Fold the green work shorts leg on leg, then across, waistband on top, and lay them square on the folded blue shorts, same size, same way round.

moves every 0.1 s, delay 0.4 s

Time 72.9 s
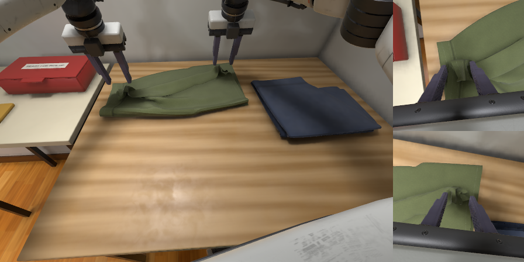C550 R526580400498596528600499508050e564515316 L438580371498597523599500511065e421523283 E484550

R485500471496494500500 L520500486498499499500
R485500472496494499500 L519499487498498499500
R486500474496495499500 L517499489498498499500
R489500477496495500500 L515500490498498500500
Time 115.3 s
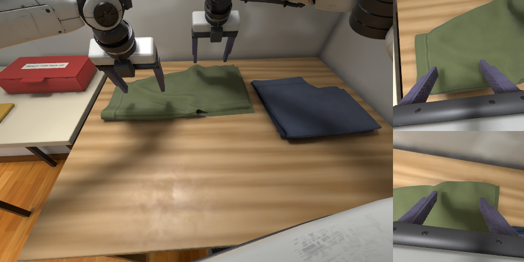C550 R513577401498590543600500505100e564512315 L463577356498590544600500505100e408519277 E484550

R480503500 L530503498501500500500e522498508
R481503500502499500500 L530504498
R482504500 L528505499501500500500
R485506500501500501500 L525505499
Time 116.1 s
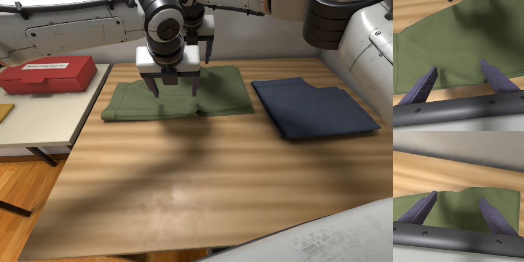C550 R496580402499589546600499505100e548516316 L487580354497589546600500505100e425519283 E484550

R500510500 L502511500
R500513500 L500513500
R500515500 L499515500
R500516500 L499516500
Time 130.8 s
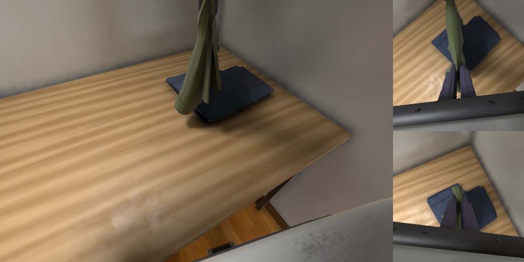C550 R510522385504588546600500491010e556487303 L506522336504588546600500491008e441492274 E484550

hold
hold
hold
hold
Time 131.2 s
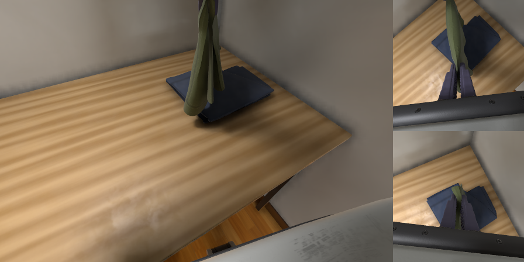C550 R510522385504588546600500491010e556487303 L506522336504588546600500491008e441492274 E484550

hold
hold
hold
hold
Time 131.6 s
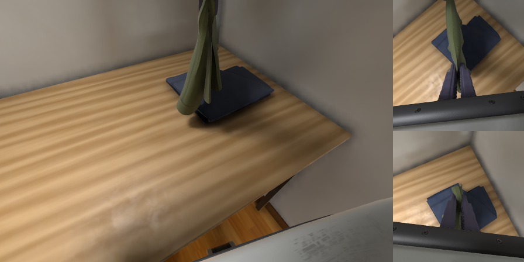C550 R510522385504588546600500491010e556487303 L506522336504588546600500491008e441492274 E484550

hold
hold
hold
hold
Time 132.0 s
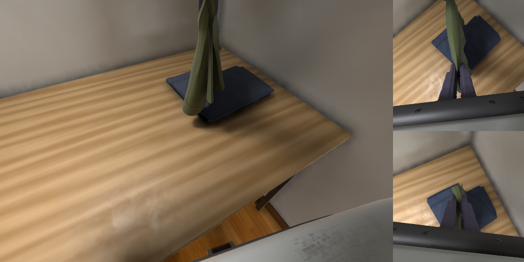C550 R510522385504588546600500491010e556487303 L506522336504588546600500491008e441492274 E484550

hold
hold
hold
hold
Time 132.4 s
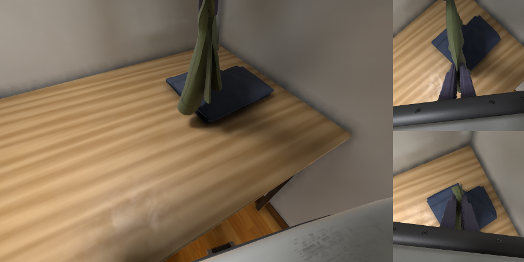C550 R510522385504588546600500491010e556487303 L506522336504588546600500491008e441492274 E484550

hold
hold
hold
hold
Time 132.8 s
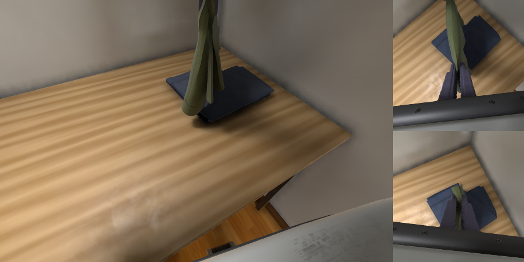C550 R510522385504588546600500491010e556487303 L506522336504588546600500491008e441492274 E484550

hold
R501500500500501501500 L500500501500501501500
R502500501501502502500 L499500502501502501500
R504500503501503503500 L498500503501503502500
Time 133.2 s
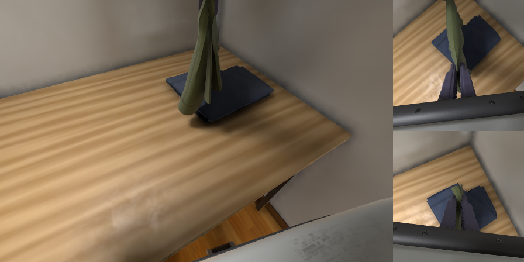C550 R510522385504588546600500491010e556487303 L506522336504588546600500491008e441492274 E484550

R505500504501504504500 L496500504501505504500
R506500505501506505500 L496500506501507506500
R508500506501508506500 L496500508501508506500
R509500506501509507500 L495500509501509507500
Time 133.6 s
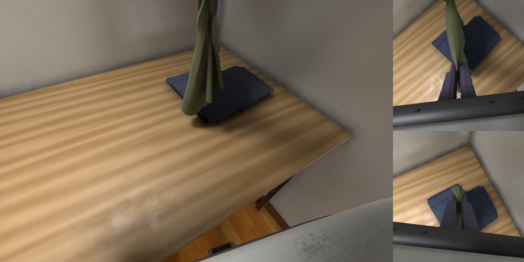C550 R511522385504588547599501489010e557487303 L506522337504588547599501490008e441492274 E484550

R509501507502509508500 L494501510502509508500
R510500507502509508500 L494501511503510508500
R510500507502510508500 L494500513503510508500
R510500507503511508500 L493500514503510508500
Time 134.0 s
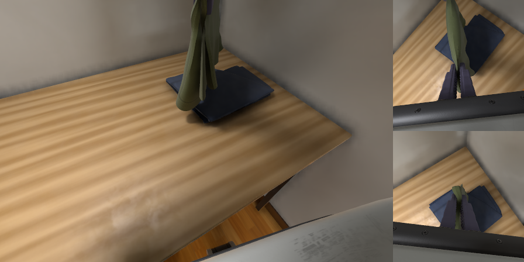C550 R514522388501588548597510479010e561488303 L504522340502588548597510479008e442493274 E484550

R510501507504510508500 L494500513503511508500
R510500507504509508500 L494500514504511508500
R509500506504510507500 L494500514504510507500
R508500506503509506500 L495501514504509506500
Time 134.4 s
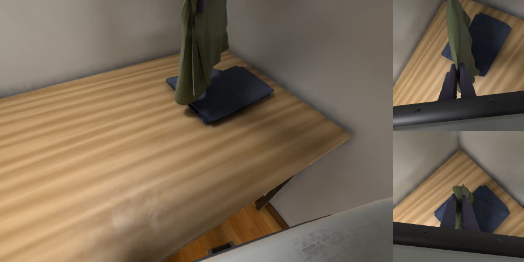C550 R519523391498586551591523465010e566489303 L501523346498586551591523465008e443493275 E484550

R507501506503508506500 L495500513504508506500
R507501507503508505500 L496500513504508506500
R507500507503508505500 L496500514504508505500
R506500507504507505500 L496500514503507504500
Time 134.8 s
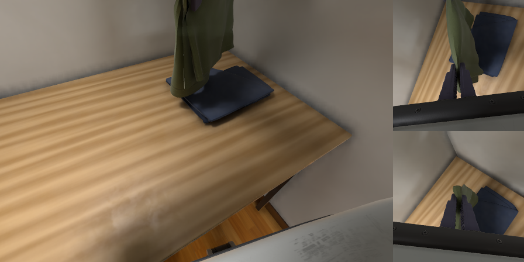C550 R523523394497583556581535453010e573489302 L498523352497583556581534453008e442495276 E484550

R506500507504507504500 L496500515503507505500e498500499
R506500507504508504500 L496500516504508505500
R506501508504508504500 L495500516504508504500
R505501508504507504500 L496501516504508504500
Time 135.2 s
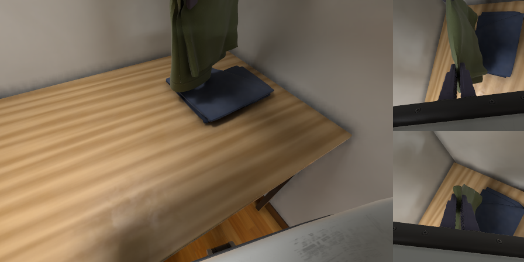C550 R526524397497580561572544446010e576490302 L497524358498579561572543446008e441496276 E484550

R505500508504507504500 L497501516504508504500
R504500508503507503500 L496500516504507503500
R503501508503506503500 L495500516504506503500
R502501508504506503500 L496501516504506503500
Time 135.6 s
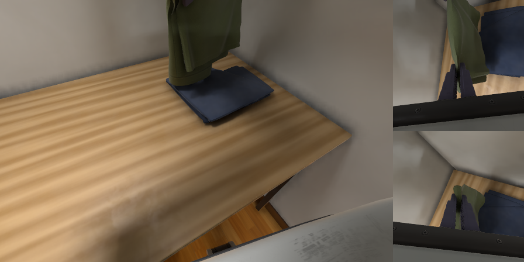C550 R528524400500576565563550441010e577490302 L495524364500577564564550441008e440497277 E484550

R503501508504505503500 L497500515504506503500
R500500508503504502500 L495500513503504503500
R500500508503504502500 L495500512503503502500
R499500508503503502500 L496500512503503502500
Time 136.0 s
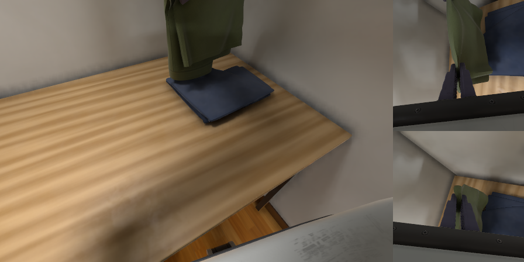C550 R530525404503572569553557438010e577490302 L493525372503573569553557437008e438500278 E484550

R498501508502502502500 L495500512503503502500
R497501509502502501500 L495501512503503502500
R496501510503502501500 L494501513502502502500
R496500510503502501500e490500502 L494501513502502501500
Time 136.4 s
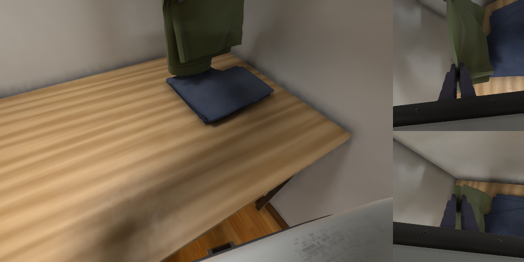C550 R530525407505569572548561437010e576491303 L492525378505570571548561437008e438502279 E484550

R497500509502502502500 L495500512503502501500
R496499509502502502500 L494500511503502502500
R497501509502502501500 L495500510502502502500
R497501507502501501500 L496500509
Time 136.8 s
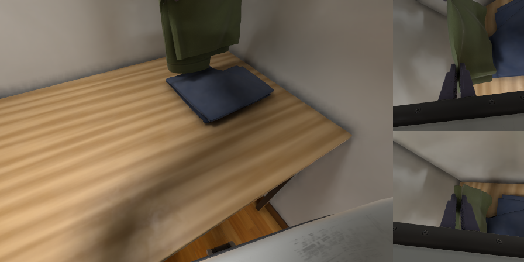C550 R529526412506567574544565438010e573492305 L489526384506568573543565437008e439504280 E484550

R497500506 L496500507501501501500
R498499504501501500500 L498500505
R499500503501501500500 L499500504501501500500
hold
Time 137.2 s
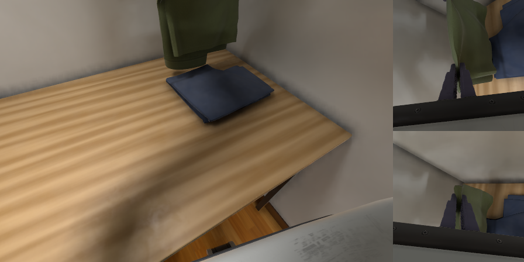C550 R528526416507565575540567438010e569493306 L487526389507565575540567438008e439506281 E484550

hold
hold
hold
hold
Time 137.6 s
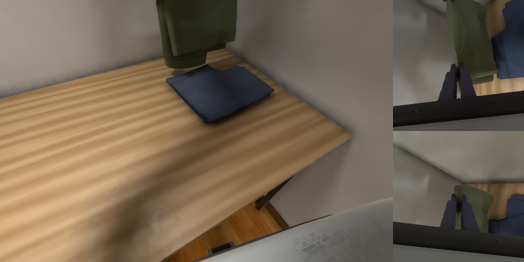C550 R527526418507564576540568439010e567494307 L486526392508565576539568438008e441507282 E484550

L499499499
R500498499
L500499499
R500499500
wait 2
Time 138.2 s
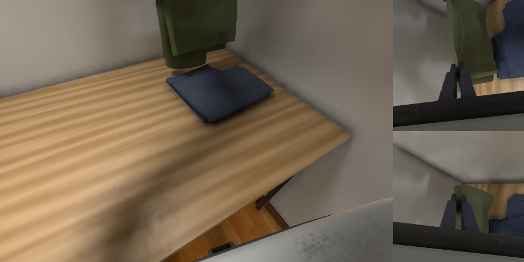C550 R527526418507564576540568439010e567494307 L486526391508565576540568438008e440507282 E484550

hold
hold
hold
hold
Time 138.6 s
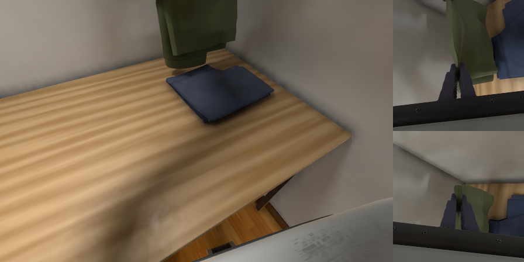C550 R527526418507564576540568439010e567494307 L486526391508565576540568438008e440507281 E484550

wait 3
R500502500 L500501500501500501500
R499504501501500501500 L499503500502500501500
R499507502502500501500 L499506501502500502500
R499509502503500502500 L499509502502500502500e494500499
R500510502503500502500 L499511502503500502500
R499511501502500502500 L498511502503500502500
R499512501502500501500 L499512501
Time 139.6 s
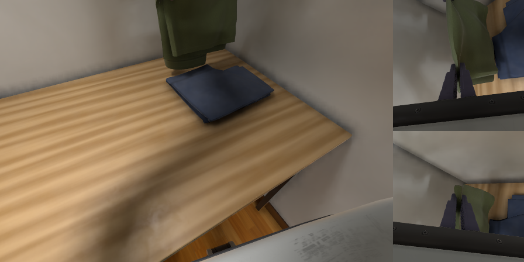C550 R527527418507564577539569439010e567494307 L486527391507564577539569439008e439507282 E484550

R499512501 L500512500501501501500
R501511499501500501500e507507503 L501511499
R502510497e509507503 L501510497501500500500
R503511495e509505502 L503510495
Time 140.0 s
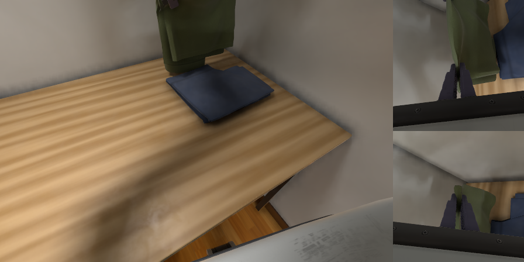C550 R526532419505561579537572442010e570495307 L485532392505561579537572442008e436508282 E484550

R504511494e509501499 L504511494
R505511492e510500498 L505512492
R506510491 L505511491
R506511490 L506510490
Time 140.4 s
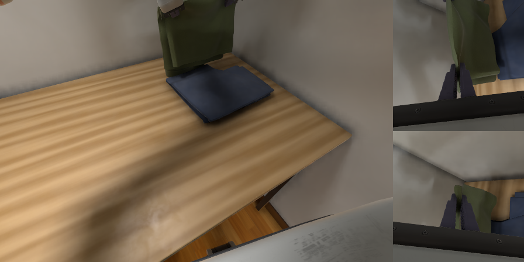C550 R527537418505560580537573443010e573498308 L486537392505560580537573443008e433511282 E484550

R507510490 L506510490
R506509490 L506509490
R506507491e512505499 L506507491
R506507491e513507499 L506506491
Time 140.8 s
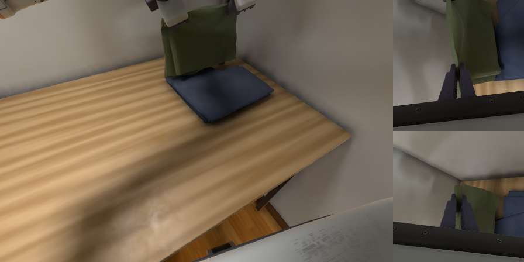C550 R528542415505560580537574443010e578498307 L488542389505560580537573443008e431512282 E484550

R507507490e512506499 L506506490
R507506490 L506506489
R507505489499500499500 L507505489499500500500
R507505489 L508505489
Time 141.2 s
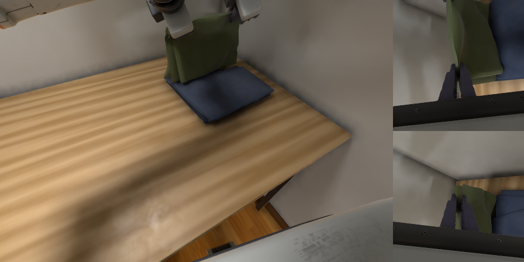C550 R532546410505560580537574443010e583499306 L491546384505560580537573443008e429512282 E484550

R507504489 L508505489
R507504490499500500500 L506504490
R506503492 L505503492499500500500
R504503494 L504502494
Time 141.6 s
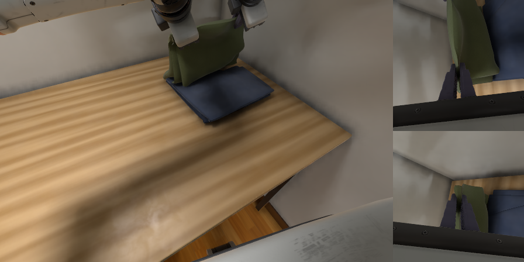C550 R535549406505560580537573443010e588501305 L494549379505561579537573442008e429513282 E484550

R502502496 L503501496
L501500498
hold
hold
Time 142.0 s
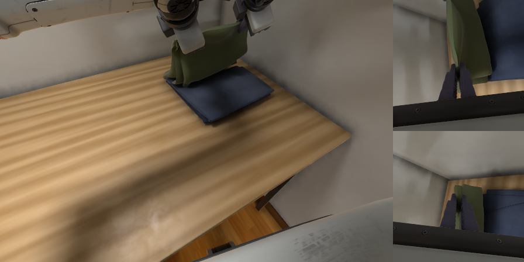C550 R537551402505561579537572442010e593501303 L496551375505561579537572441008e429513282 E484550

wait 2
R501500500
R501501499 L501501499
R502503497 L502503497
R504506494 L503506494
R505508492 L505509492e499499499
